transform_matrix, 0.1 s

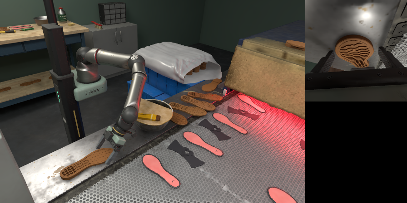R -207 -579 16, -65 10 -75, -15 -99 0, 103. Base. Camera -506 -1217 733, 58 61 -53, 74 -68 3
matrix: 0.745 -0.150 -0.650 -0.207 -0.113 -0.989 0.098 -0.579 -0.657 0.000 -0.754 0.016; gripper: 0.103
base: 0.000 0.000 0.000

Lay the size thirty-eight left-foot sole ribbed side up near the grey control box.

matrix: 0.748 -0.154 -0.646 -0.208 -0.114 -0.988 0.103 -0.577 -0.654 -0.003 -0.756 0.013; gripper: 0.104
